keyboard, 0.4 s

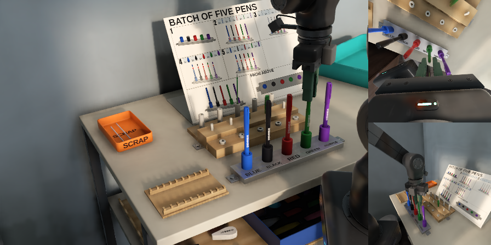R 249 400 850, 0 100 0, 55 0 84, 15. Camera 550, -3 47 88, 100 7 0

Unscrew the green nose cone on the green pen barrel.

> r1 e48
